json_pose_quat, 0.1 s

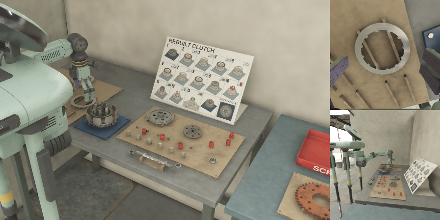R 607 275 47, 0 -1 -100, -28 -96 1, 120. Base. Camera -301 -855 856, 68 50 -53, 61 -79 3
{"arm": {"position": [0.607, 0.275, 0.047], "rotation": [0.003, 0.990, -0.141, 0.001], "gripper": 0.120}, "base": [0.000, 0.000, 0.000]}

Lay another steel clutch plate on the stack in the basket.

{"arm": {"position": [0.609, 0.279, 0.031], "rotation": [-0.001, 0.990, -0.140, 0.003]}}
